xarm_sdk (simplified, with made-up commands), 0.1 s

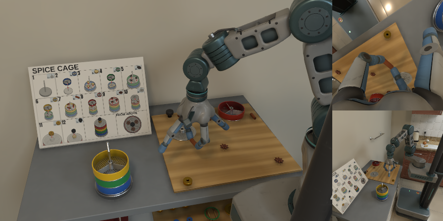R 386 223 133, 0 0 -100, 97 26 0, 29, tips 0 -23 157, 114 0 146, 0 25 157, -119 0 143. Base. Camera -318 449 744, 81 -16 -56, -20 -98 -1
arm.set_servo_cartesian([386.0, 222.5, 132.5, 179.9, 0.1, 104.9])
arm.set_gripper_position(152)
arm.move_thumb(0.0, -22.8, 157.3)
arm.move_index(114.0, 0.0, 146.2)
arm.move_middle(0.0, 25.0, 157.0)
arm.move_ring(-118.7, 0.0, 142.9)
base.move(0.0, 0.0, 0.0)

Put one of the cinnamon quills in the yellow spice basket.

arm.set_servo_cartesian([387.8, 271.1, 152.4, 179.4, 0.2, 107.9])
arm.set_gripper_position(73)
arm.move_thumb(0.0, -21.2, 156.0)
arm.move_index(114.5, 0.0, 145.6)
arm.move_middle(0.0, 21.4, 155.6)
arm.move_ring(-118.7, 0.0, 143.1)
